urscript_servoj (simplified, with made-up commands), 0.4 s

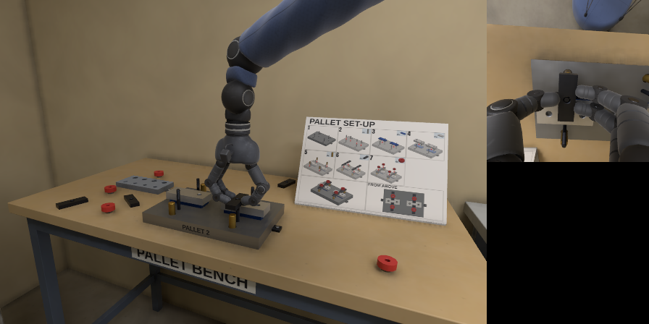R joints 88 74 -114 125 -69 -15 65, 507 -458 941, 0 0 -100, 30 95 0, 22, tips 0 -24 157, 15 20 159, -15 20 159. Torso joints 874. Base. Camera -187 -543 1239, 96 10 -26, 10 -99 1
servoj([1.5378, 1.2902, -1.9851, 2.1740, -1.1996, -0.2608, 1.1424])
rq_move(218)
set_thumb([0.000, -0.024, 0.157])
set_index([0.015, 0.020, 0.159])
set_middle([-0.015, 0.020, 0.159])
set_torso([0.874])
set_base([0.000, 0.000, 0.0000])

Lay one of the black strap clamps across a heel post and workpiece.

servoj([1.5309, 1.2852, -1.9990, 2.1642, -1.1789, -0.2701, 1.1326])
rq_move(243)
set_thumb([0.000, -0.012, 0.151])
set_index([0.015, 0.009, 0.154])
set_middle([-0.015, 0.010, 0.154])
set_torso([0.873])
set_base([0.000, 0.000, 0.0001])
